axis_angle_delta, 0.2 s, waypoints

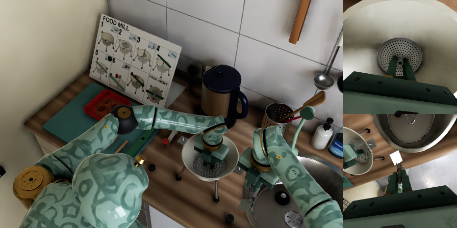R 432 -221 253, -1 2 -100, -14 -99 -2, 11. L 536 -27 64, -1 0 -100, 1 -100 0, 17. Base. Camera -131 -329 1186, 53 37 -76, 56 -83 -1

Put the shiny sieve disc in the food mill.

right position: 0.0 0.0 0.0; gripper: 0.0
left position: 0.0 0.1 -0.1; rotation: 0.63 -0.78 0.06 0.1; gripper: 3.6
base: 0.0 0.0 0.0
